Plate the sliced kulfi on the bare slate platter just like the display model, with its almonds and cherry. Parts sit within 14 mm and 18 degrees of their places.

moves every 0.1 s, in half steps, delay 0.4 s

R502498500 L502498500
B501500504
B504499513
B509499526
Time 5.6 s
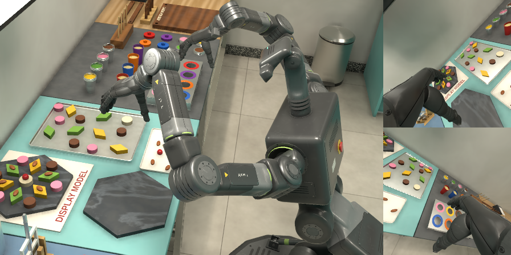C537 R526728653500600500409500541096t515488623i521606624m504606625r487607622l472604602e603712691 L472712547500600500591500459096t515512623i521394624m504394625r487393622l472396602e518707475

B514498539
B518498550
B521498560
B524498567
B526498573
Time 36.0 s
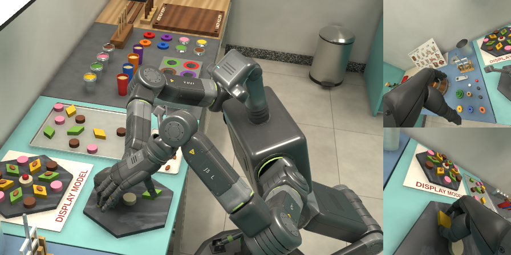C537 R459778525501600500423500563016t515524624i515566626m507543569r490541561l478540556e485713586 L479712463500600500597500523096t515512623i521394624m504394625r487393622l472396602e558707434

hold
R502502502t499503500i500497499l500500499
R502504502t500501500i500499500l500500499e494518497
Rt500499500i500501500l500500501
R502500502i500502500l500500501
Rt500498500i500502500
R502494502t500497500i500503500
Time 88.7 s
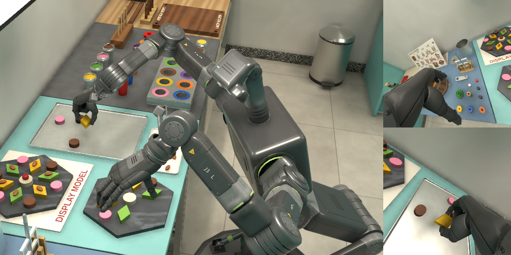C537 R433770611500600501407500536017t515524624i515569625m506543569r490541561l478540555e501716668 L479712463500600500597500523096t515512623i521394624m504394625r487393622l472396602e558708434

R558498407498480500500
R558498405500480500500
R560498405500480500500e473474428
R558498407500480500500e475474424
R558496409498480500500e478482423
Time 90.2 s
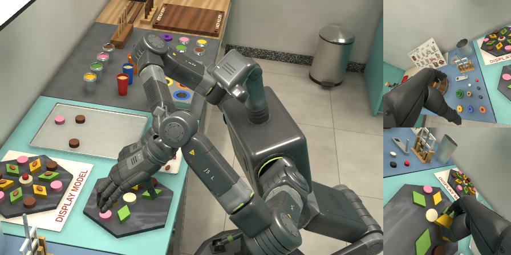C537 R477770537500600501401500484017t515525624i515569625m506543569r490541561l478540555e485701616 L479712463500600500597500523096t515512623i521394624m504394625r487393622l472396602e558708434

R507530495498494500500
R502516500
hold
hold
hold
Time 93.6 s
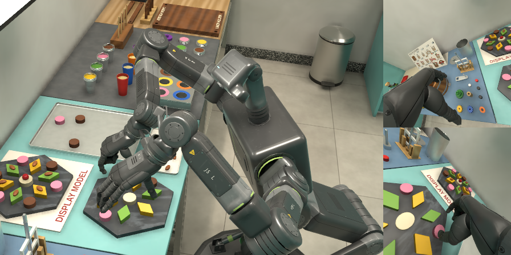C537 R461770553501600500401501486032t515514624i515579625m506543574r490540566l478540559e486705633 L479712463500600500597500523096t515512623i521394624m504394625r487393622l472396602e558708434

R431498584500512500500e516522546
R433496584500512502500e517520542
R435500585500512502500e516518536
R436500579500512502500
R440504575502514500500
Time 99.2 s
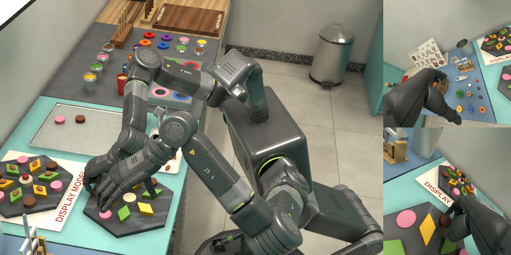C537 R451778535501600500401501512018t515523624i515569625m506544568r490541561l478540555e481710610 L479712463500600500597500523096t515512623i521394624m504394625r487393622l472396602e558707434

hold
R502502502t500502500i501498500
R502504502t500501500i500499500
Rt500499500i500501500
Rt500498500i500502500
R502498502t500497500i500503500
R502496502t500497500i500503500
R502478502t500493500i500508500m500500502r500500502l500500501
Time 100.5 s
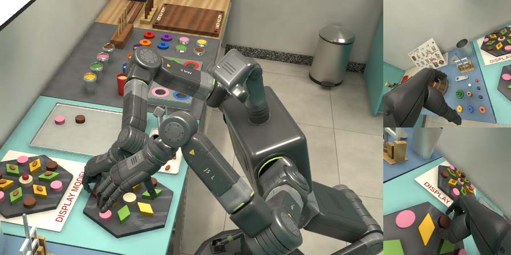C537 R451777536501600500401501511028t515517624i515576625m506544569r490541562l478540556e481710610 L479712463500600500597500523096t515512623i521394624m504394625r487393622l472396602e558707434

R451496603e514506584
R453496601r500499501
R453498601
R453498601
R453498603
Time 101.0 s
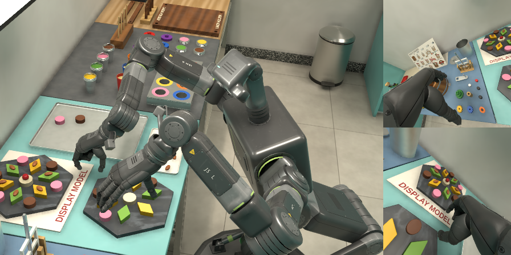C537 R442770555501600500401501512032t515514624i515579625m506544574r490541565l479539559e483708627 L479712463500600500597500523096t515512623i521394624m504394625r487393622l472396602e558707434

R453498601
R453498601
R453498601e526516552
R451498601
R453496599
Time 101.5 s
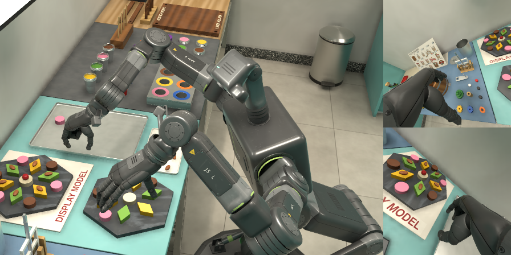C537 R429770581501600500401501511032t515514624i515579625m506544574r490540566l479539559e489712648 L479712463500600500597500523096t515512623i521394624m504394625r487393622l472396602e558708434

R453500601
R453498601
R456500595
R459502588
R467512570e501508506
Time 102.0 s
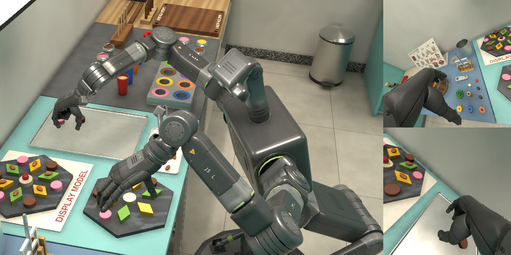C537 R417770607501600500401501511032t515514624i515579625m506544574r490540566l479539559e495717661 L479712463500600500597500523096t515512623i521394624m504394625r487393622l472396602e558707434

R478520548e500506502
R491516523e500510502
R499510508e496510499
R502502500e496504498
Re495500495
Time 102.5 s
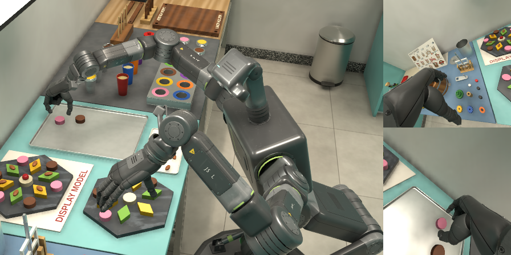C537 R406772629501600500401501511032t515514624i515579625m506544574r490540566l479539559e498721667 L479712463500600500597500523096t515512623i521394624m504394625r487393622l472396602e558707434

hold
hold
hold
hold
R502496498
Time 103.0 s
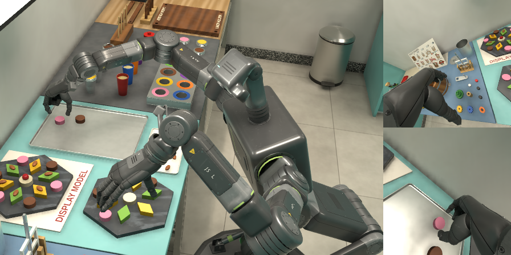C537 R405774631501600500401501512032t515514624i515579625m506544574r490540566l479539559e498723667 L479712463500600500597500523096t515512623i521394624m504394625r487393622l472396602e558707434

R502496496
hold
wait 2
R504516501t500505500i500495500
R504534501
R502538500t500505500i500495500
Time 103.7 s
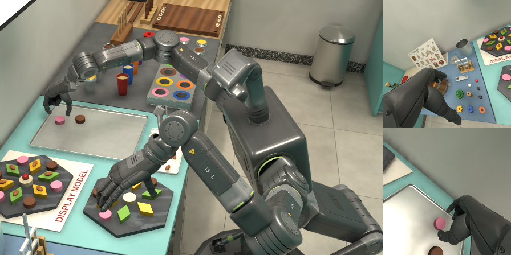C537 R405774630501600500401501512032t515514624i515579625m506544574r490540566l479539559e498723667 L479712463500600500597500523096t515512623i521394624m504394625r487393622l472396602e558707434

R500526500t500504500i500495500
R502514498t500504500i500495500
Ri500495500
Rt500504500i500494500
R502492500t500504500i500494500
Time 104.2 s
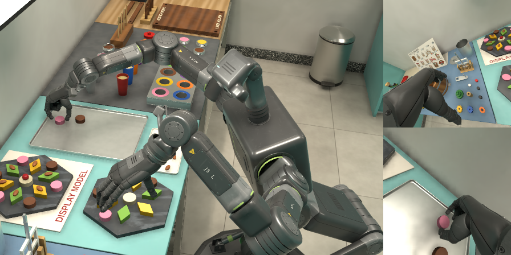C537 R405780630501600500401501511025t515519624i515574626m506544574r490540566l479539559e498725667 L479712463500600500597500523096t515512623i521394624m504394625r487393622l472396602e558707434

R502474500t500501500i500497500
R507454495t501504499i501496498m500500498r500500498l500500498
R525442475m500500497r500500497
R546442451t500507499i500494499m500500497l500500497
R565458430m500500497r500501498e510474499
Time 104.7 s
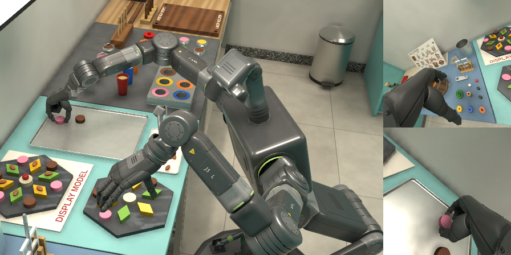C537 R405781630501600500401501511019t515522625i515569626m506544574r490540566l479539559e498725667 L479712463500600500597500523096t515512623i521394624m504394625r487393622l472396602e558707434

R575480421r500501498l500501498e504478497
R579496415i501494499m500500498e501482494
R579500415
R577496415500500500500
R579498415
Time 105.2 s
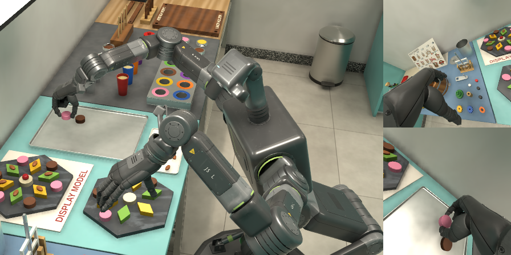C537 R415770619500600500401500512017t515524624i515568626m507544570r490540562l479539556e500720668 L479712463500600500597500523096t515512623i521394624m504394625r487393622l472396602e558707434

R577498417
R579498415e477474459
R577498417e474470448
R579498417e473468440
R579498415
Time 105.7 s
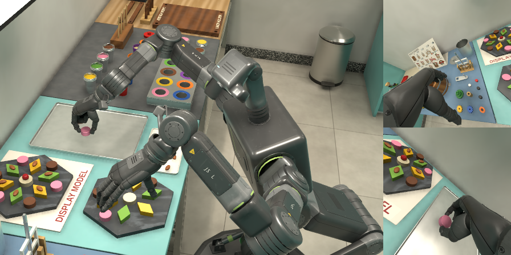C537 R435770597500600500401500512016t515524624i515567626m507544568r490541561l478540555e499716665 L479712463500600500597500523096t515512623i521394624m504394625r487393622l472396602e558707434

R577496415
R577498417
R579498417
R579498419e482472405
R579498417e487472396
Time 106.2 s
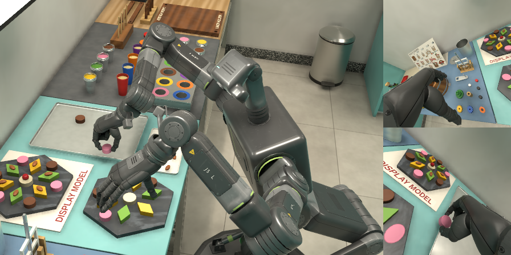C537 R455769575500600500401500512016t515524624i515567626m507544568r490541561l478540555e492709652 L479712463500600500597500523096t515512623i521394624m504394625r487393622l472396602e558708434

R577498417e491476396
R577498417e498482389
R577498419e504486392
R577500419e510492390
R575506421e516496391
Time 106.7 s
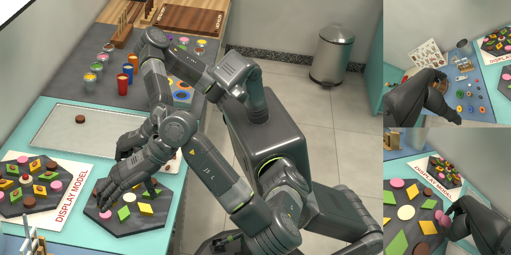C537 R475770553500600500401500512016t515524624i515567626m507544568r490541561l478540555e487701628 L479712463500600500597500523096t515512623i521394624m504394625r487393622l472396602e558708434

R567518432
R546530453
R523540477e491538457
R507532495e484542480
R502518500e487530492
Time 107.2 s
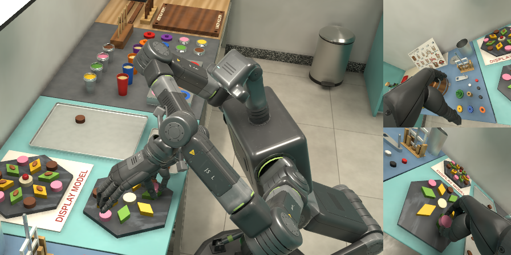C537 R494771532500600500401500512016t515524624i515567626m507544568r490541561l478540555e488698600 L479712463500600500597500523096t515512623i521394624m504394625r487393622l472396602e558707434

Re492518497
hold
hold
hold
hold
